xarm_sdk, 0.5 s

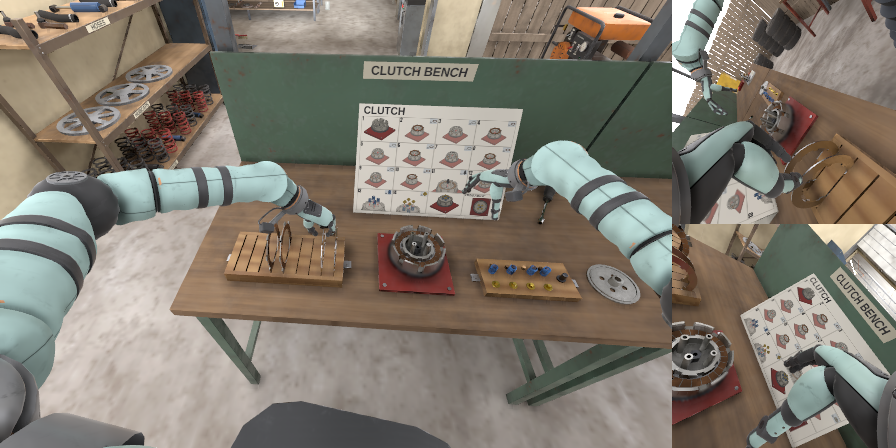R 643 -232 217, 0 0 -100, 83 56 0, 81, tips 13 -10 103, 18 89 104, 3 90 105. L 520 137 163, 21 2 -98, -10 99 0, 9, tips 13 -24 104, 13 -55 105, 5 -37 62. Base. Head 11 47. Camera 75 15 703, 66 13 -74, 19 -98 0
right.set_servo_cartesian([643.0, -231.8, 217.4, -180.0, 0.2, 123.8])
right.set_gripper_position(850)
right.move_thumb(12.7, -10.4, 103.3)
right.move_index(17.8, 89.0, 104.3)
right.move_middle(3.4, 89.7, 105.3)
left.set_servo_cartesian([519.8, 136.7, 163.2, 179.8, 12.1, -174.3])
left.set_gripper_position(96)
left.move_thumb(12.8, -24.0, 104.1)
left.move_index(12.7, -54.8, 105.0)
left.move_middle(5.5, -36.6, 62.5)
base.move(0.0, 0.0, 0.0)
head.move(10.8, 47.3)

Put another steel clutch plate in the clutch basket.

right.set_servo_cartesian([643.1, -231.9, 217.3, -180.0, 0.2, 123.8])
right.move_thumb(12.6, -10.3, 103.3)
right.move_middle(3.4, 89.6, 105.3)
left.set_servo_cartesian([523.5, 139.1, 153.1, 180.1, 11.4, -173.1])
left.set_gripper_position(99)
left.move_thumb(12.9, -23.8, 104.2)
left.move_index(12.7, -55.1, 105.4)
left.move_middle(5.4, -36.7, 63.0)
base.move(0.0, -0.1, 0.0)
